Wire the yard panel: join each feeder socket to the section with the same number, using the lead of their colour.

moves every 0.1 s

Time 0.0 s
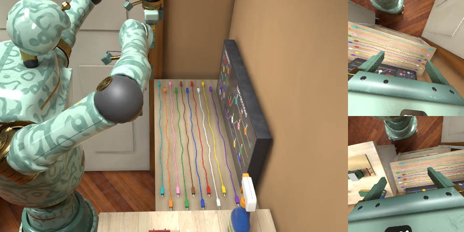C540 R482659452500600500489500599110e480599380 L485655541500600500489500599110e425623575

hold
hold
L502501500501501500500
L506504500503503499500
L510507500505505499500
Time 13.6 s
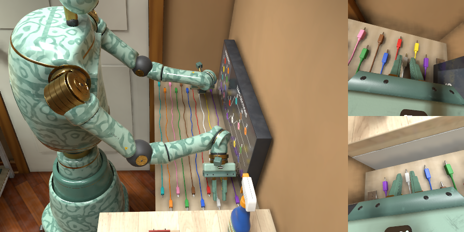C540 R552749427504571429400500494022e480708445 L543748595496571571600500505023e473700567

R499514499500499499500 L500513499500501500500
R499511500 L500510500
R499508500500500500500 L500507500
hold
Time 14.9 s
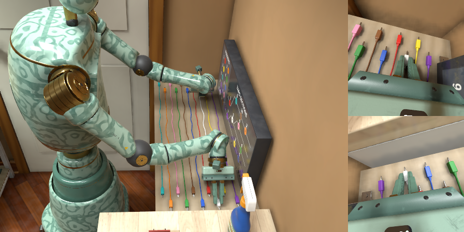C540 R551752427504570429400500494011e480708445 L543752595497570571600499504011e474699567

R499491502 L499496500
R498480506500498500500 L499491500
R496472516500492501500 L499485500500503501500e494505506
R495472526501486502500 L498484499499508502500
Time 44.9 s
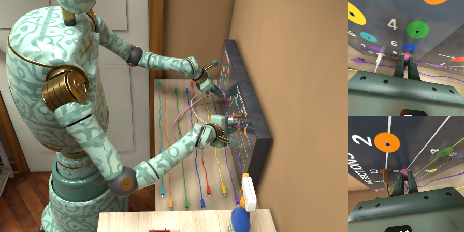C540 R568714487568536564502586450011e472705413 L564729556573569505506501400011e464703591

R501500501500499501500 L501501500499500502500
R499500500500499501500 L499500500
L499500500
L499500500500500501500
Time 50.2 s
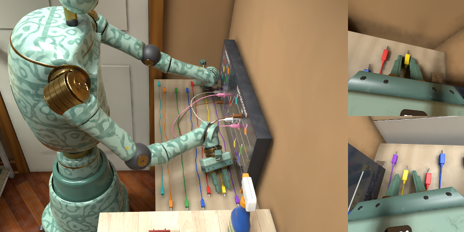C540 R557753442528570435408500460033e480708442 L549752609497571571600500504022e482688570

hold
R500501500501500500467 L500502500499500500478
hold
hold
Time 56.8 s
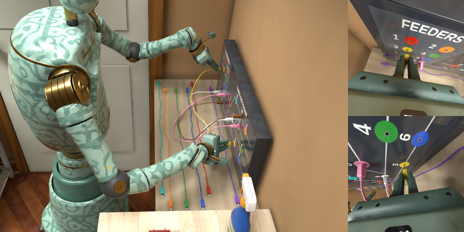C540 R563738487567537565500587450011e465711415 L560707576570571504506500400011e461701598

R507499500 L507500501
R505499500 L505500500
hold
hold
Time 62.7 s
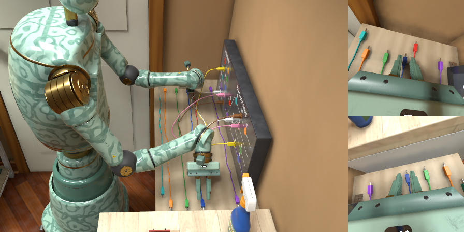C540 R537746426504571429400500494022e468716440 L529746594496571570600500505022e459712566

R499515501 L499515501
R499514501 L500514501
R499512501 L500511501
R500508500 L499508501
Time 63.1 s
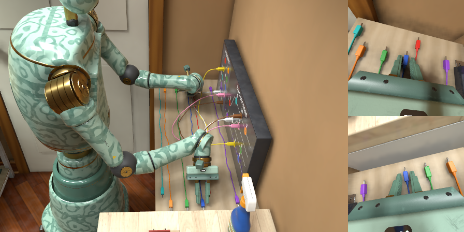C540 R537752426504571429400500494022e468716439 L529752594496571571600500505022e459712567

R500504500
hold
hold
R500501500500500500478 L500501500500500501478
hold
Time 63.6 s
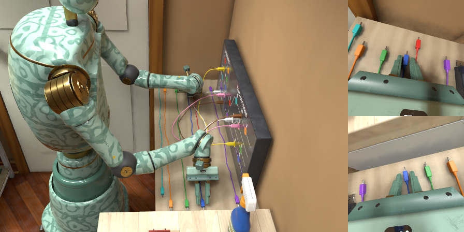C540 R537752426504570429400500494022e468716439 L529752594497571571600500505017e459712567

hold
R500501500501500500500
hold
hold
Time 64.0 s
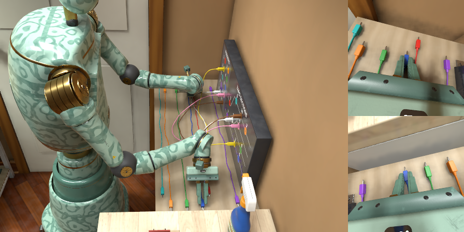C540 R537752426504570429400500494011e468716439 L529752594496571571600500505011e459712567

R500494500 L498491499
R501487501500499501500 L498480497499501500500
R503480504501495503500 L495469493499507501500e492505499
R505478508504490505500 L491465489500513503500
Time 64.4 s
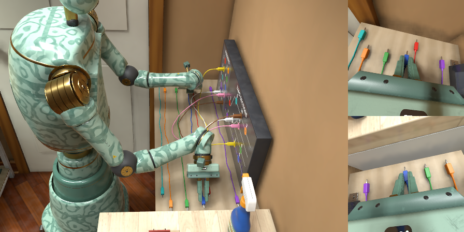C540 R538748427505571430400498491011e468716440 L528745593499572570600500501011e457713566

R508480511507483507500 L489466487500517504500
R510483513509478509500 L489469484499520505500
R511487515509475508500 L488471481498522504500
R512490518510473506500e505495481 L488471478498523504500
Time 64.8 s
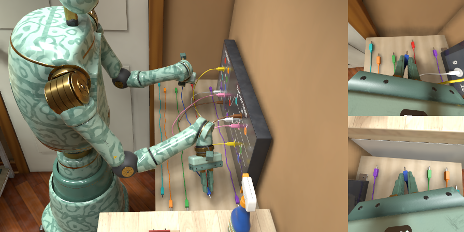C540 R542741432515580442408490462011e469715438 L523732586515573567596505473011e449718566

R512492520510472504500e505494476 L488472474498524503500
R513493521510473502500e505493474 L491473470498525502500
R513494522509473499500 L494476467497525501500
R512495524508472496500 L499479465497526501500
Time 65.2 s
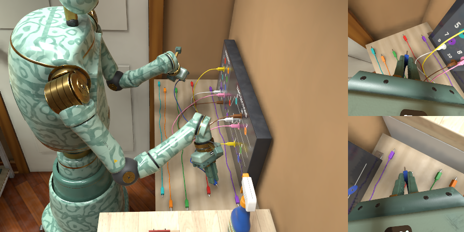C540 R547738441531587462431494428011e471712427 L519720574535575555580506440011e444720565

R512497525506472494500 L508483463498527500500e500499499
R511498525505473492500 L517487465498527498500e507497508
R511498525503473490500 L528493472497526497500e514493525
R510499525501473488500 L535498480497526497500
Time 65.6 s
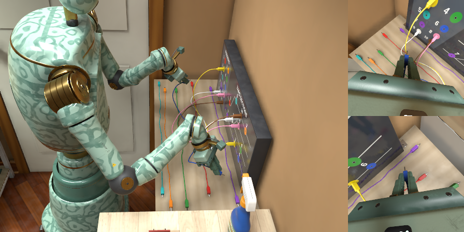C540 R552737451550585484464504407011e471708416 L525715560554576536552503415011e447719569

R509499525498474486500 L539501488498526497500
R507500524496476486500 L539504493499526496500
R507501525495481487500 L541505498499525495500
R507502524496486490500 L542505501499522495500
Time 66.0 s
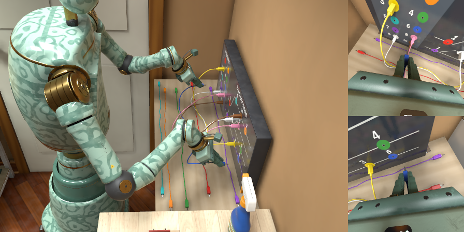C540 R556737462568574500498502400011e470705410 L542716555567573513518501402011e455710589

R511502517498493495500 L538504502499513497500
R515501509 L533503503499505498500
R515500503 L525502502e513493496
R510500501 L518500502e509496495
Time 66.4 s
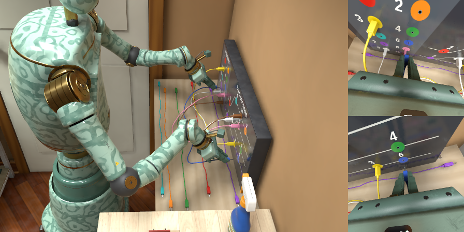C540 R562738467571571503505500400011e473705413 L556718556570571504505500400011e461704593

R505499501 L509499502
L503499501500500500500
hold
hold
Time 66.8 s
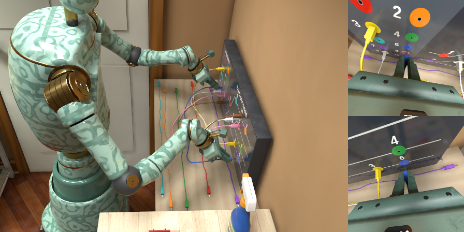C540 R563738467571571503505500400011e474705414 L558718556571571504505500400011e462703592

R501499499 L502500501
R503498499 L504500501
R505498499 L505500500
R505499500 L504500500
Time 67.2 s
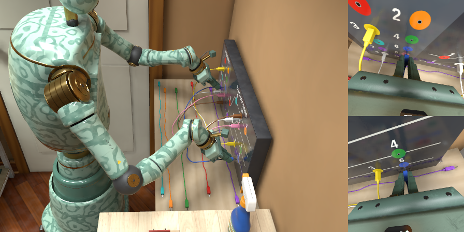C540 R565738466571571503505500400011e475704414 L560718556571571504506500400011e463703592

R505500501 L504499500
R505499501 L505499501
R506499501 L507500501
R507499501 L507500500
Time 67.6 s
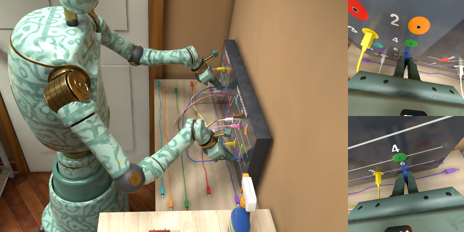C540 R567738467571571503505500400011e476704415 L562718556571571504505500400011e465702591

L505500501
R503500500
L502500500
hold
R502500500 L503500500
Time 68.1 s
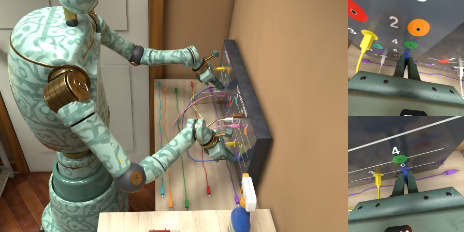C540 R568738467571571503504500400011e477703416 L563718556570571504506500400011e466701591

R506500500500499498500 L506501501500500498500
R510501501500499497500 L510502501500500497500
R512502501500500497500 L513503501500500497500
R513503501500500497500 L515503501500500497500
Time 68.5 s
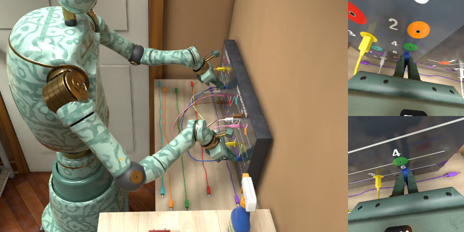C540 R569738467572569503505500400011e478703417 L564718556572569504506500400011e466701591

R512503501500500497500 L512503501500500497500
R511503501
R507502501501500499500 L507502501500500499500
R504501500501500501500 L504501500500500501500
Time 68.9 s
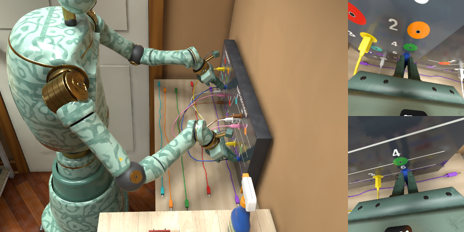C540 R569738467572569504505500400011e477703416 L564718557572569504505500400011e466701591

R501500500500500501500 L501500500
R499500500500500501500 L499500500499500501500
R499500500 L499500500
L499500500500499501500
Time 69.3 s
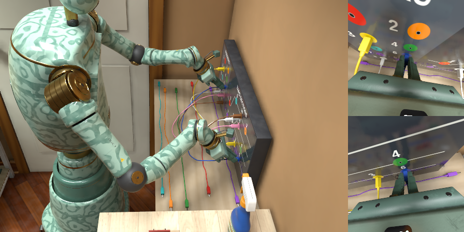C540 R569738467571570504505500400011e478703416 L564718557571570503505499400011e466701591

hold
hold
R499500500500500501513 L499500500500500501513
hold
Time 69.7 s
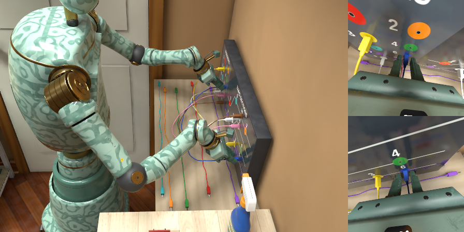C540 R569738467571571504505500400024e478703416 L564718557571571504506500400024e466701591

L499499500500500500500
hold
R499499500 L498499500
R494497499500500499500 L491496499
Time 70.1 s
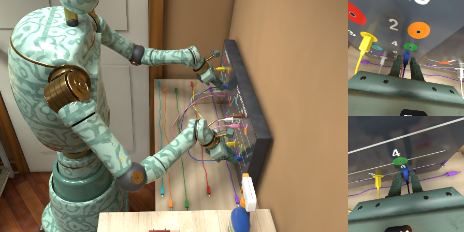C540 R569738467571571504505500400024e478703416 L564718557571570504506500400024e466701591

R488494498 L482493499
R481492496500499500500 L470490500497501502500
R477493493500499502500e488503489 L461488503494502506500e483509510
R479496483500500508500 L454490513491502511500
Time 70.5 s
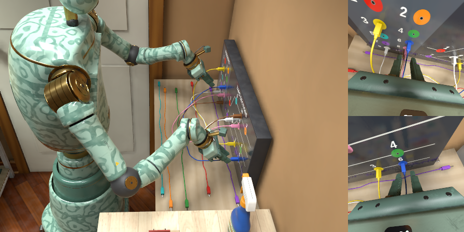C540 R561735465570572505506501400024e473704412 L550714557567574498504494400024e460704595

R483499475500500514500 L453493522490503514500
R491499480500500511500 L469496518
R497499492 L488499508498501504500
hold
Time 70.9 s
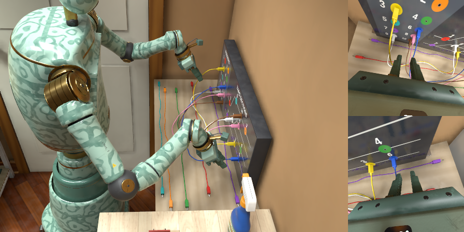C540 R557735458561579505506502400024e473701407 L540712563558581491503487401024e454704602

hold
hold
hold
Le500505492
Le499513480
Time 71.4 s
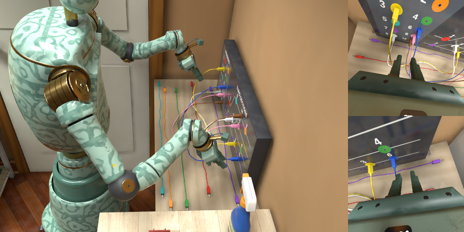C540 R557735458561579504505502400024e473701407 L540712563558581491503487401024e454705601

Le498517470
Le498517465
L499500500500500501500e498515464
L499501500e499511473
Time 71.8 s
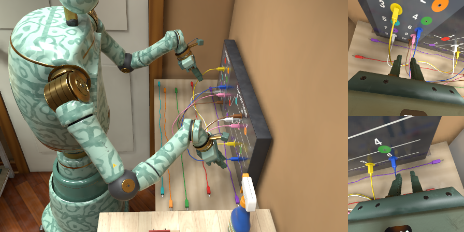C540 R557735458561579504505501400024e473701407 L540712563558581491502487401024e454712587

Le499505487
hold
hold
hold
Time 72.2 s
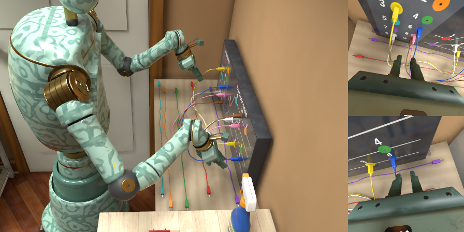C540 R557735458561579504505501400024e473701407 L540712563557581491503487401024e453713584

R500502483501500503500 L497509524499499502500
R501504467501500506518 L496519548498499504518e486499526
R503504459500500503500 L503528557499497502500e483500525
R504505459500499498500 L512534552503495497500e483501517
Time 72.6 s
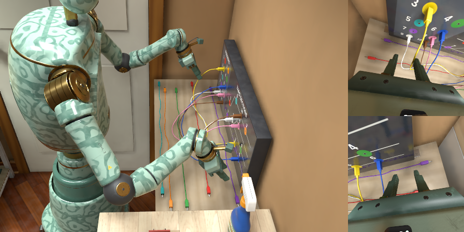C540 R558736445557582505506502400042e471697400 L541722582555583492506486401042e449712592

R504506461500499493500 L517538543508493492500e482504510
R505507466499499490500 L519537535510492489500e483506504
R507510475499499489500 L519535526510492489500
R508513484499500490500 L517531518509493490500
